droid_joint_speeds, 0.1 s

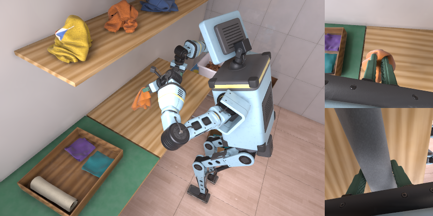R joints 113 31 -85 101 -92 94 -25, 499 -120 184, -1 0 -100, -100 -9 1, 50. L joints 132 74 -81 134 68 -81 52, 491 314 357, 71 1 -70, -11 -98 -13, 11. Torso joints 399. Base. Camera -6 1126 1149, 31 -65 -69, -85 -51 10

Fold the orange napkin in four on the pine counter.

[0.00, 0.02, 0.00, 0.02, 0.00, 0.00, 0.01, 0.60, 0.01, -0.01, 0.01, 0.02, 0.00, -0.02, 0.02, 0.94, 0.000, 0.005, 0.023, 0.00]
